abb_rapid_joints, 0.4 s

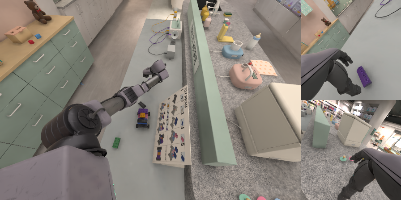R joints -33 81 136 31 -29 52, 411 -302 191, 11 24 -96, 94 30 18, 96, tips 15 -12 123, 26 105 124, 5 106 125, -16 106 122, -40 102 103. L joints 28 37 53 -4 -90 95, 435 702 67, 1 -1 -100, 42 -91 1, 71, tips 15 -3 124, 24 -90 125, 5 -90 125, -11 -40 66, -27 -38 60. Torso joints 520. Base. Head 68 57. Camera 186 65 770, 20 50 -84, 93 -37 0
T_ROB_R: MoveAbsJ [-33.1,81.3,136.2,31.5,-29.4,52.3], vmax, fine, tool0;
T_ROB_R: g_MoveTo 96.0;
T_ROB_R: Set_thumb [15.0,-12.1,123.1];
T_ROB_R: Set_index [25.9,105.4,124.4];
T_ROB_R: Set_middle [5.0,106.3,125.3];
T_ROB_R: Set_ring [-16.1,106.2,121.7];
T_ROB_R: Set_little [-39.7,102.0,103.2];
T_ROB_L: MoveAbsJ [28.5,36.8,53.2,-4.5,-90.1,94.7], vmax, fine, tool0;
T_ROB_L: g_MoveTo 71.5;
T_ROB_L: Set_thumb [15.0,-3.4,124.3];
T_ROB_L: Set_index [24.4,-89.9,125.5];
T_ROB_L: Set_middle [5.0,-89.8,125.1];
T_ROB_L: Set_ring [-11.3,-40.1,65.8];
T_ROB_L: Set_little [-27.0,-37.6,59.5];
Set_torso [519.8];
Set_base [0.0,0.0,0.0];
Set_head [68.2,57.2];

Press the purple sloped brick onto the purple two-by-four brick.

T_ROB_L: MoveAbsJ [30.7,35.8,48.6,-6.1,-87.3,94.6], vmax, fine, tool0;
T_ROB_L: g_MoveTo 71.2;
T_ROB_L: Set_thumb [14.9,-3.6,124.3];
T_ROB_L: Set_index [24.5,-90.1,125.5];
T_ROB_L: Set_middle [5.0,-90.1,125.1];
T_ROB_L: Set_ring [-11.4,-40.3,65.7];
T_ROB_L: Set_little [-27.0,-37.6,59.6];
Set_base [0.1,0.1,0.0];
